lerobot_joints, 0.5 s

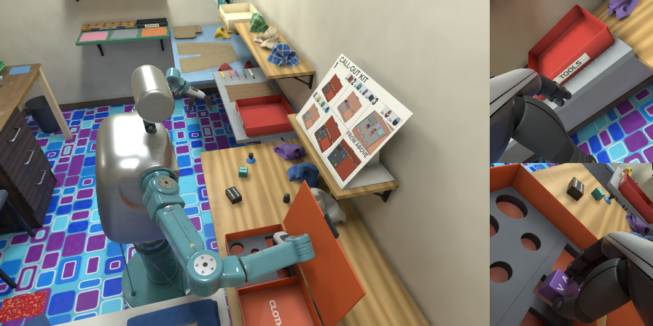R joints 75 82 -67 88 123 -79 -83, 443 -434 53, -1 0 -100, 13 99 0, 23, tips 14 28 124, 21 66 125, 4 67 125. L joints 0 56 52 137 73 -103 18, 371 429 156, 0 0 -100, -100 0 0, 96, tips 15 12 123, 21 -106 124, 4 -106 125. Torso joints 199. Base. Camera 129 -948 1012, 25 70 -66, 94 -34 0
{"right_j1.pos": 75.0, "right_j2.pos": 82.0, "right_j3.pos": -66.9, "right_j4.pos": 87.7, "right_j5.pos": 123.1, "right_j6.pos": -78.9, "right_j7.pos": -82.9, "right_grip.pos": 24, "right_thumb_x.pos": 14.5, "right_thumb_y.pos": 28.0, "right_thumb_z.pos": 124.2, "right_index_x.pos": 20.9, "right_index_y.pos": 65.8, "right_index_z.pos": 125.1, "right_middle_x.pos": 4.1, "right_middle_y.pos": 66.7, "right_middle_z.pos": 124.9, "left_j1.pos": 0.1, "left_j2.pos": 56.1, "left_j3.pos": 51.9, "left_j4.pos": 136.7, "left_j5.pos": 73.1, "left_j6.pos": -102.8, "left_j7.pos": 18.2, "left_grip.pos": 100, "left_thumb_x.pos": 15.1, "left_thumb_y.pos": 11.9, "left_thumb_z.pos": 123.1, "left_index_x.pos": 21.2, "left_index_y.pos": -105.6, "left_index_z.pos": 124.3, "left_middle_x.pos": 4.1, "left_middle_y.pos": -106.2, "left_middle_z.pos": 125.3, "t1.pos": 199.0, "forward.pos": 0.0, "left.pos": 0.0, "turn_left.pos": 0.0}

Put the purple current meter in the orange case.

{"right_j1.pos": 73.6, "right_j2.pos": 82.7, "right_j3.pos": -67.4, "right_j4.pos": 88.3, "right_j5.pos": 124.0, "right_j6.pos": -76.5, "right_j7.pos": -83.3, "right_grip.pos": 9, "right_thumb_x.pos": 16.5, "right_thumb_y.pos": 41.0, "right_thumb_z.pos": 121.2, "right_index_x.pos": 20.3, "right_index_y.pos": 57.3, "right_index_z.pos": 122.5, "right_middle_x.pos": 4.3, "right_middle_y.pos": 62.6, "right_middle_z.pos": 123.5, "left_j1.pos": 0.1, "left_j2.pos": 56.1, "left_j3.pos": 51.9, "left_j4.pos": 136.7, "left_j5.pos": 73.1, "left_j6.pos": -102.9, "left_j7.pos": 18.2, "left_grip.pos": 100, "left_thumb_x.pos": 15.1, "left_thumb_y.pos": 11.9, "left_thumb_z.pos": 123.1, "left_index_x.pos": 21.2, "left_index_y.pos": -105.6, "left_index_z.pos": 124.3, "left_middle_x.pos": 4.1, "left_middle_y.pos": -106.1, "left_middle_z.pos": 125.3, "t1.pos": 199.0, "forward.pos": -0.2, "left.pos": -0.1, "turn_left.pos": 0.0}
